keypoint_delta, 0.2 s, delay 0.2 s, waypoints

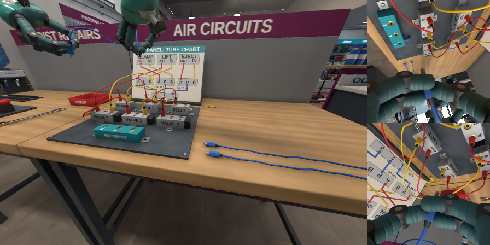R -134 -36 434, -33 70 63, -68 29 -68, 0, tips 0 -9 130, 12 0 128, -12 12 131. L -309 -35 392, 75 66 4, 22 -31 92, 0, tips 0 11 130, 12 -2 127, -12 -10 132. Base. Head 0 26. Camera 1059, 0 43 90, 100 0 0

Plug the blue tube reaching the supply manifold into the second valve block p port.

R503501504500501499500501499t500507496i500499499m500488493 L503500504500500503498502495t500492495i500500500m500513492 B489504513 E497500
